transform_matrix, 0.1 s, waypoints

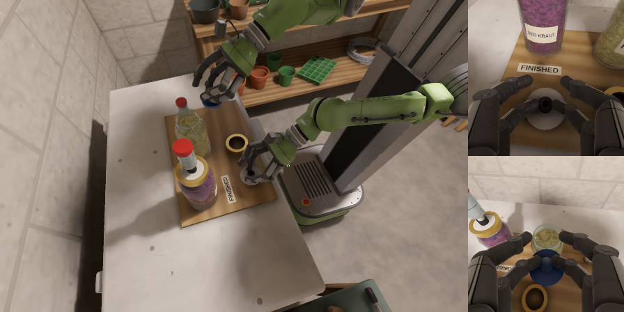R 586 13 235, 79 14 -59, 18 -98 0, 34, tips 18 -25 147, 18 25 147, -18 14 144, -18 -14 144. L 518 160 48, 80 8 -60, 10 -99 0, 36, tips 18 26 147, 18 -26 147, -18 -16 145, -18 15 145. Base. Camera 618 427 586, -12 -52 -85, -96 27 -3
right matrix: 0.584 0.176 0.793 0.586 0.102 -0.984 0.144 0.013 0.805 -0.003 -0.593 0.235; gripper: 0.034; thumb: 0.018 -0.025 0.147; index: 0.018 0.025 0.147; middle: -0.018 0.014 0.144; ring: -0.018 -0.014 0.144
left matrix: 0.594 0.103 0.798 0.518 0.062 -0.995 0.082 0.160 0.802 0.001 -0.597 0.048; gripper: 0.036; thumb: 0.018 0.026 0.147; index: 0.018 -0.026 0.147; middle: -0.018 -0.016 0.145; ring: -0.018 0.015 0.145
base: 0.000 0.000 0.000

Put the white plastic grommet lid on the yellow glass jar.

right matrix: 0.588 0.161 0.792 0.608 0.094 -0.987 0.131 0.017 0.803 -0.003 -0.596 0.235; middle: -0.018 -0.002 0.137; ring: -0.018 0.002 0.136
left matrix: 0.595 0.094 0.798 0.518 0.058 -0.996 0.075 0.160 0.802 0.002 -0.597 0.048; middle: -0.018 0.000 0.139; ring: -0.018 -0.001 0.138
base: 0.000 0.000 0.001
